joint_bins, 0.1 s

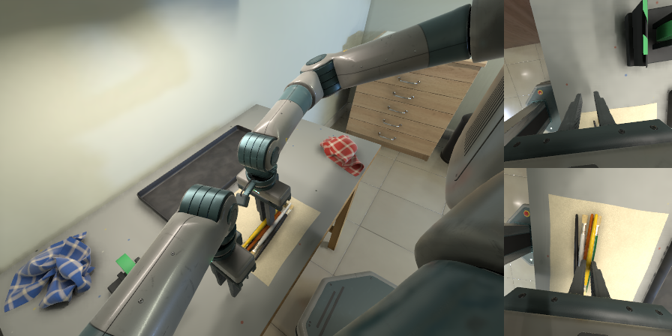R joints 65 1 -97 98 -115 93 11, 432 97 811, -1 -10 -99, 100 -2 0, 12. L joints 51 63 -80 133 59 -83 -21, 391 303 836, 0 0 -100, 100 -2 0, 29. Torso joints 774. Base. Camera 195 430 1378, 48 -56 -67, -79 -61 -5

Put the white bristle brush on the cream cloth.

128 128 128 128 128 128 128 16 128 127 128 126 128 129 127 58 128 128 128 128
